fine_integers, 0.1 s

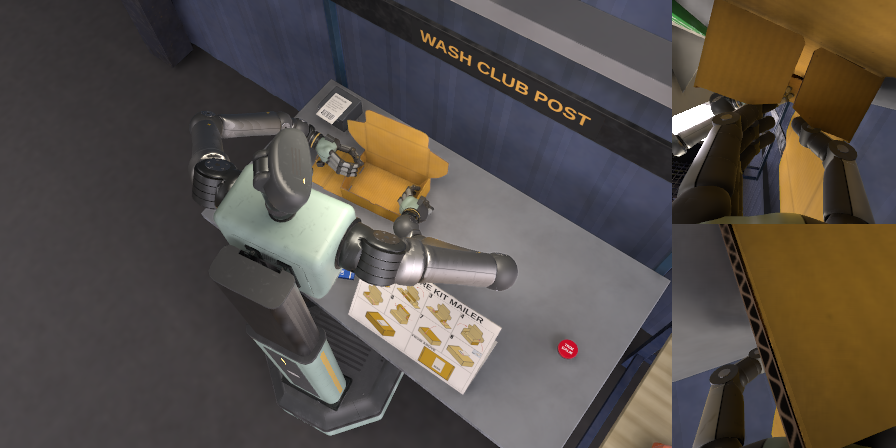R 491 -146 48, 76 16 -63, 4 96 29, 21, tips 0 -14 144, 23 25 145, 0 25 148, -23 21 147. L 494 92 90, -7 -97 -23, 95 0 -30, 19, tips 0 18 147, 23 -17 150, 0 -18 147, -23 -18 146. Base. Camera -398 -545 1864, 34 30 -89, 48 -87 -11
49127,-14628,4817,1960,22565,3125,2123,0,-1430,14352,2303,2514,14510,0,2463,14773,-2303,2088,14698,49448,9195,8953,12542,16016,-13334,1862,0,1819,14671,2303,-1709,15019,0,-1812,14658,-2303,-1773,14637,0,0,0

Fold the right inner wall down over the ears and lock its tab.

49438,-14554,4385,1449,22638,1758,1870,0,-1242,14306,2303,2088,14396,0,2388,14764,-2303,1606,14547,49337,9258,8227,12480,16076,-13389,2326,0,2310,14784,2303,-1867,14983,0,-1800,14663,-2303,-1761,14642,-2,-2,-3
